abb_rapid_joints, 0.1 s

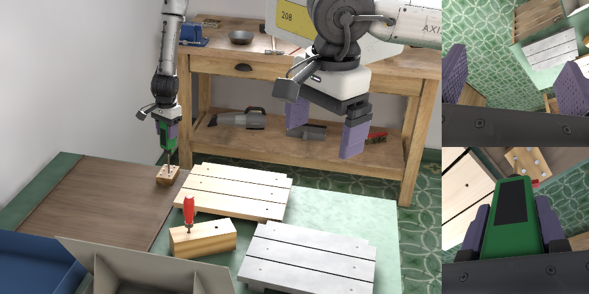R joints -3 77 -69 92 50 -23 23, 146 -543 215, 0 0 -100, 25 -97 -1, 42. L joints 108 71 -97 107 99 -98 37, 461 409 733, 0 0 -100, 0 -100 0, 94. Torso joints 753. Base. Camera 979 855 1088, -53 -69 -50, -80 60 2
T_ROB_R: MoveAbsJ [-2.7,76.7,-69.5,91.5,50.2,-23.0,22.6], vmax, fine, tool0;
T_ROB_R: g_MoveTo 41.8;
T_ROB_L: MoveAbsJ [108.3,70.9,-96.9,107.5,98.9,-98.1,36.9], vmax, fine, tool0;
T_ROB_L: g_MoveTo 94.0;
Set_torso [752.9];
Set_base [0.0,0.0,0.0];

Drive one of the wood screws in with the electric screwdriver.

T_ROB_R: MoveAbsJ [-2.7,75.9,-69.5,90.8,49.8,-23.0,22.7], vmax, fine, tool0;
T_ROB_R: g_MoveTo 31.9;
T_ROB_L: MoveAbsJ [108.4,70.9,-96.9,107.5,98.9,-98.2,36.8], vmax, fine, tool0;
Set_base [-0.1,0.0,0.0];
